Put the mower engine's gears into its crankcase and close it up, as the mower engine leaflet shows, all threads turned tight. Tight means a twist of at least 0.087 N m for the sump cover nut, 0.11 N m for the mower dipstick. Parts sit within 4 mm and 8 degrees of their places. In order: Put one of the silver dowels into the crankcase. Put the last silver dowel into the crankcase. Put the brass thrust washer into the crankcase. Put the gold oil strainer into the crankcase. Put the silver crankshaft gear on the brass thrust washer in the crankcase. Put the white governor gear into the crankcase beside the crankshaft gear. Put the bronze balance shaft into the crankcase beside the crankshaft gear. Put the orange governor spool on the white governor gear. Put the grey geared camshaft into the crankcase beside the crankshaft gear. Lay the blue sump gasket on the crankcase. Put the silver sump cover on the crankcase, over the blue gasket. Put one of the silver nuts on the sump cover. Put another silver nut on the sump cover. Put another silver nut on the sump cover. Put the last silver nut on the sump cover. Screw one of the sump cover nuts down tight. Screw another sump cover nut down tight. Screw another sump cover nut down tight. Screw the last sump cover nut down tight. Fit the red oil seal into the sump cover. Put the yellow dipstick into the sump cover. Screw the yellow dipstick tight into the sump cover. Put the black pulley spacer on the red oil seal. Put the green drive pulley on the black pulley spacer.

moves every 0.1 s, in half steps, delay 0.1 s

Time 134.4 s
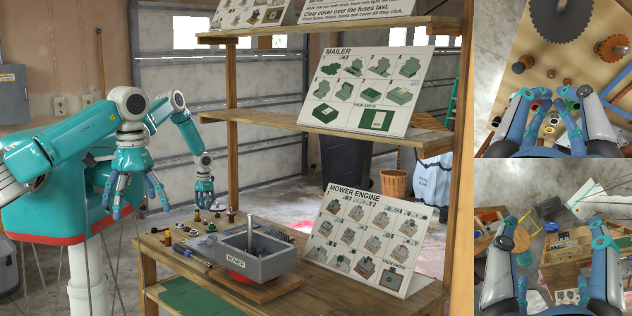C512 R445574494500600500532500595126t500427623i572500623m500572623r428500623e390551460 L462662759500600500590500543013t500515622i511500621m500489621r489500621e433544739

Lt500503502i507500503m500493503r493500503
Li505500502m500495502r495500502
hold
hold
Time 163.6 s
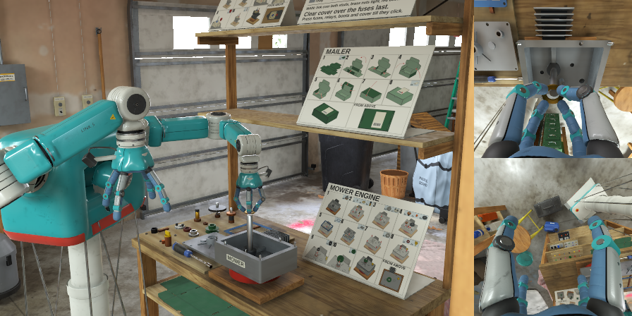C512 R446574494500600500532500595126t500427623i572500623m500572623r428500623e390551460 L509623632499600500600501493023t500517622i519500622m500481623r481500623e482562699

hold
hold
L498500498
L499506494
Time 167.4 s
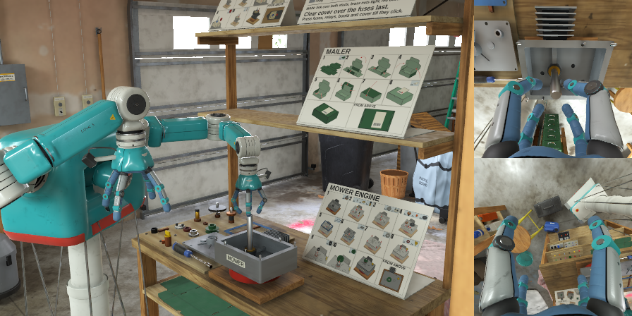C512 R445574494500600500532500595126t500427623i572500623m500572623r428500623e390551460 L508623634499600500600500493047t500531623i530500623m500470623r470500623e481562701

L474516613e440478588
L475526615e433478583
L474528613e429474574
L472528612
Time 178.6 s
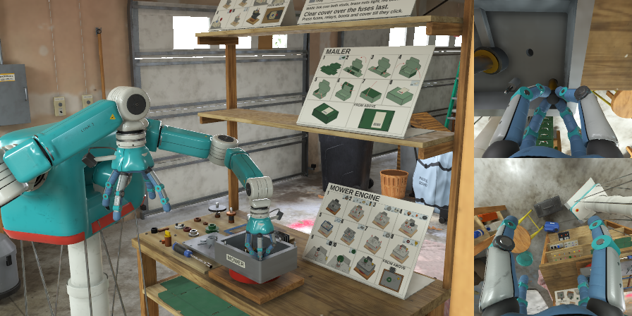C512 R445574494500600500532500595126t500427623i572500623m500572623r428500623e389550460 L516651604500600499600500493014t500514622i514500622m500487623r487500623e487579668

Lt500503500i503500500m500497500r497500500
L498498500
hold
Lm500498500r497500500
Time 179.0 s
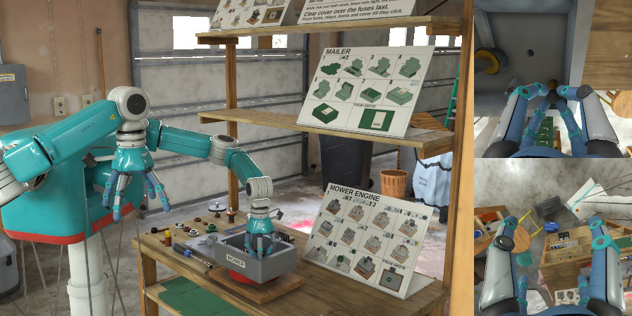C512 R445574494500600500532500595126t500427623i572500623m500572623r428500623e389550460 L516651604500600499600500493018t500517622i517500623m500485622r486500622e487579668

hold
L498482498r496500501
L498452498m500498500
L499420504m500498500r496500501
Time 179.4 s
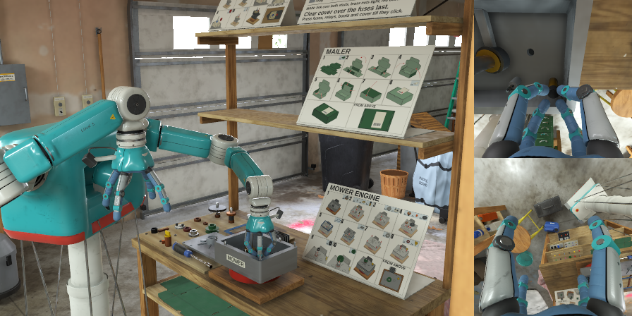C512 R446574494500600500532500595126t500427623i572500623m500572623r428500623e389550460 L516649604500600499600500493020t500517622i517500623m500484622r484500622e487579669

L500398510t500501500i501500500m500498500
L508394531
L516408560
L526436589i501500500m500499500
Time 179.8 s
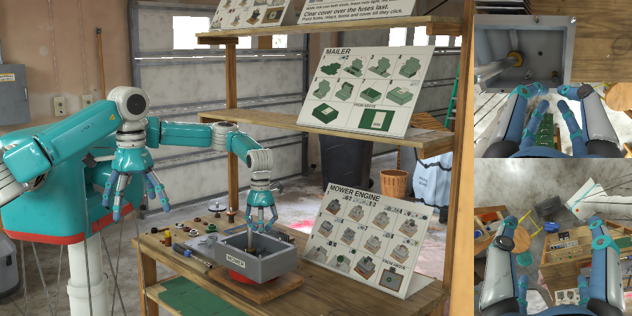C512 R445574494500600500532500595126t500427623i572500623m500572623r428500623e389550460 L518628608500600499600500494022t500518622i518500623m500482622r481500623e489568673

L532468608t500501501m500499501
L524494618
L506512617
L489522617
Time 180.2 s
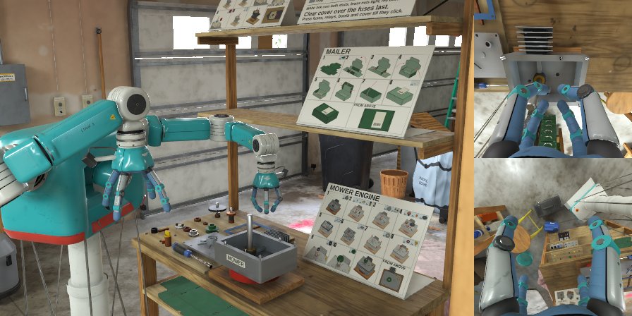C512 R446574494500600500532500595126t500427623i572500623m500572623r428500623e389550460 L523623632500600499600500494025t500519623i519500623m500481623r481500623e485563691

L474528613
L463532610
L453536608
L448538603
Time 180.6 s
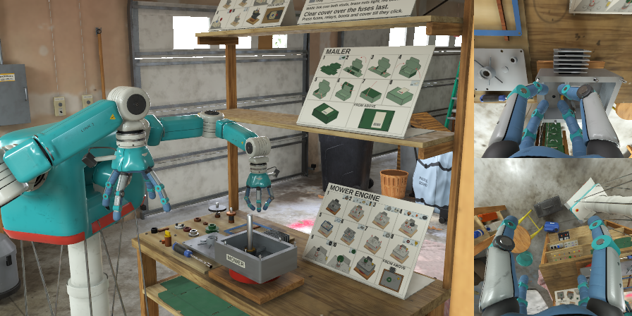C512 R445574494500600500532500595126t500427623i572500623m500572623r428500623e389550460 L516630657500600499600500493025t500519623i519500623m500481623r481500623e475562711

L443540600
L440540596
L438542594500502500500
L435544593
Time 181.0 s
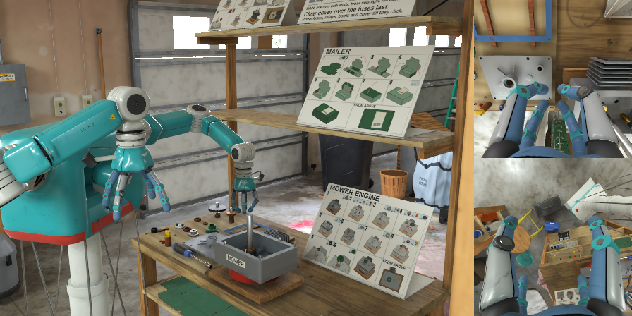C512 R445574494500600500532500595126t500427623i572500623m500572623r428500623e389550460 L503639678500600499600499493025t500519623i519500623m500481623r481500623e460559727

L433542591
L433542589
L431542590500500502500
L428542586
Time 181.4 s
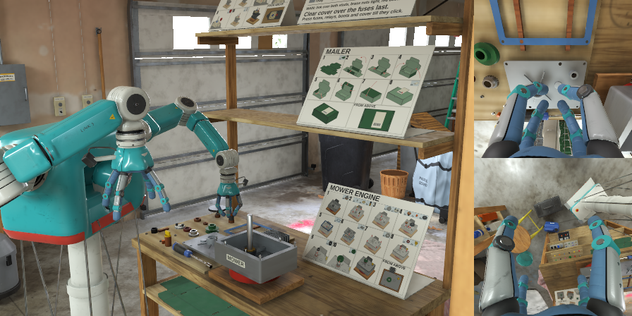C512 R445574494500600500532500595126t500427623i572500623m500572623r428500623e389550460 L488649698500600499600500492025t500519623i519500623m500481623r481500623e446552736

L426542585
L420542578
L413542573
L409538564
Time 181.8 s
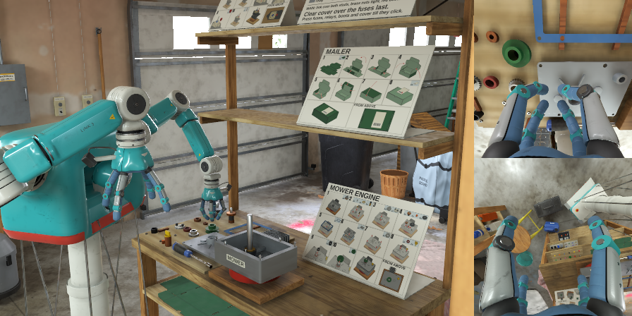C512 R445574494500600500532500595126t500427623i572500623m500572623r428500623e389550460 L471659716500600500600500492025t500519623i519500623m500481623r481500623e437546738

L411534555
L427534542
L454536526
L478528513
